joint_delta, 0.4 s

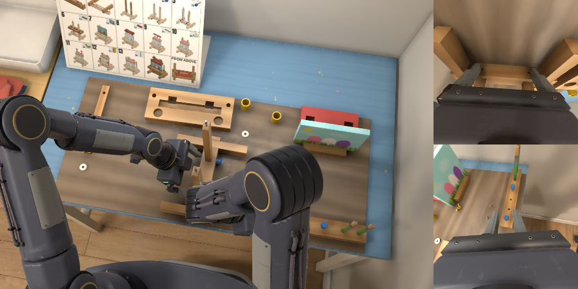R joints -30 51 5 125 -68 72 -8, 337 -178 133, 19 -72 -67, -97 -26 0, 28. L joints 9 55 16 110 -17 18 -74, 423 45 39, -1 -47 -89, 100 -2 0, 110. Torso joints 549. Base. Camera 110 -91 1166, 34 7 -94, 18 -98 -1

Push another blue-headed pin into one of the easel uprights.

R498521490497485500514500 B500500500
